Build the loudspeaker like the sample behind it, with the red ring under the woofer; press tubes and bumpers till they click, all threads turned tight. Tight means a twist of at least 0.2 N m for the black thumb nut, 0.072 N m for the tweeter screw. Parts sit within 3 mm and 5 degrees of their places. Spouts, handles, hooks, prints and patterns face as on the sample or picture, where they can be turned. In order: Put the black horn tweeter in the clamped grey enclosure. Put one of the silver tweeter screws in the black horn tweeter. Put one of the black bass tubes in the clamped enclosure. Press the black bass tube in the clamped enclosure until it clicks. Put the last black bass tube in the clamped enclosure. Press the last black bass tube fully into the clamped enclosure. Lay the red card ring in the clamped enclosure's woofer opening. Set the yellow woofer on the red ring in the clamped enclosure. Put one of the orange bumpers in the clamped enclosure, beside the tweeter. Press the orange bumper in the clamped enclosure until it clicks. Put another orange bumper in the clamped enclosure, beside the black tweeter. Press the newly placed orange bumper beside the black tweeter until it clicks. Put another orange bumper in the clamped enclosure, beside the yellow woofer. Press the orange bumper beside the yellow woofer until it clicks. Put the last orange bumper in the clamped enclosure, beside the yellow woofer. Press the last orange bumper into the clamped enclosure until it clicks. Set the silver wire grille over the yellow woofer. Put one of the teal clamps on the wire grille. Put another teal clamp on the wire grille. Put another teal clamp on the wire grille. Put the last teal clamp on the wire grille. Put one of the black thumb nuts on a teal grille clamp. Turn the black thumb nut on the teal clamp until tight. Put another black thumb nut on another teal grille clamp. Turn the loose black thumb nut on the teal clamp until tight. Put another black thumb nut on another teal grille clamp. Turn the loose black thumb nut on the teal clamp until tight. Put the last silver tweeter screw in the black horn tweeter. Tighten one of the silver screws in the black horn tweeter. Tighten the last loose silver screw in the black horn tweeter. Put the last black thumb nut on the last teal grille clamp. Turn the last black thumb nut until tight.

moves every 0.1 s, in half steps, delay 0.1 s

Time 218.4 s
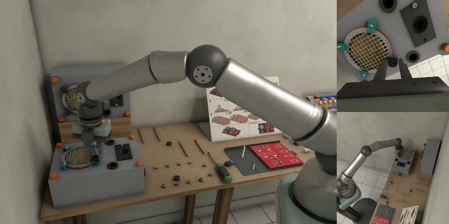C527 R445630421500600500600500498029e525540394

R500500500500396500500
R500500500500396500500
R500500500500396500500
R499500499499396499500
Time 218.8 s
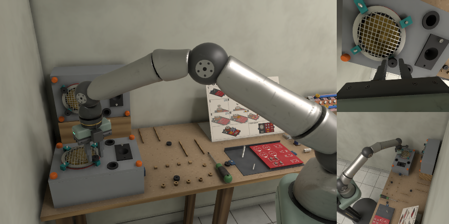C527 R445630421499600500563500578029e527540400

R501500501500398500500
R501500501500396500500
R500500500500396500500
R499502501500396500500
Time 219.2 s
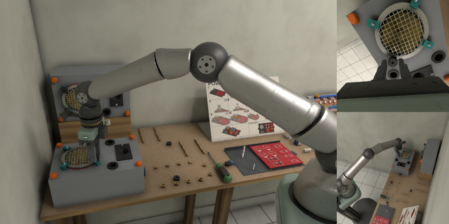C527 R445630421500600500498500600029e528540404

R500500500500396500500
R500500500500396500500
R500500500500396500500e508510526
R500500500500396500500
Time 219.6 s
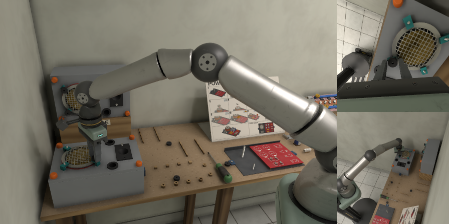C527 R445631422500600500426500568029e529542409

R500500500500396500500
R500500497500396500500
R500500500500396500500
R500500500500396500500
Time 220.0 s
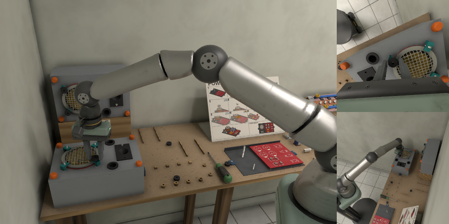C527 R445630421500600500401500484029e531544415

R500500500500396500500
R500502500500396500500
R501502501500396500500
R500500500500396500500
